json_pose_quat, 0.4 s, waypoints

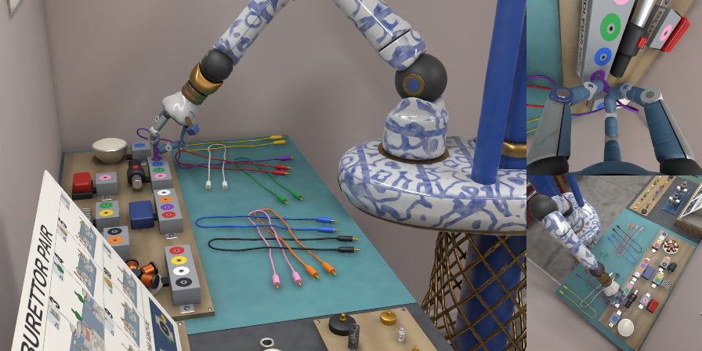R 676 -74 909, 64 1 -77, 77 3 64, 11, tips 0 -27 147, 6 -4 138, -6 -3 138. Base. Camera 351 1390 1476, 4 -91 -41, -100 -4 1
{"arm": {"position": [0.676, -0.074, 0.909], "rotation": [0.241, 0.655, 0.675, 0.239], "gripper": 0.011, "thumb": [0.000, -0.027, 0.147], "index": [0.006, -0.004, 0.138], "middle": [-0.006, -0.003, 0.138]}, "base": [0.000, 0.000, 0.000]}

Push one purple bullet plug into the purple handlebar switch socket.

{"arm": {"position": [0.676, -0.073, 0.905], "rotation": [0.240, 0.655, 0.675, 0.239], "gripper": 0.020, "index": [-0.013, -0.006, 0.124], "middle": [0.013, -0.005, 0.125]}}
